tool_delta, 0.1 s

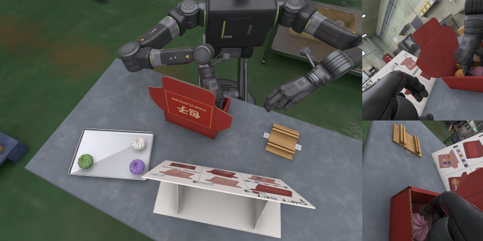R 83 817 558, -17 98 -9, 48 0 -88, 29, tips 14 15 125, 15 74 125, 6 45 62, -10 42 56, -22 42 50. L 282 694 468, -38 91 -17, 83 42 37, 31, tips 15 -24 124, 23 -69 125, 6 -70 125, -10 -40 66, -22 -39 59. Base. Camera 857, -4 85 52, 100 5 0

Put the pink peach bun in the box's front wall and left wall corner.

R501502508500500500485t501512498i502488498m500500500r500500500l500500500 L500500500t500500500i500499500m500500500r500500500l500500500 B500500500
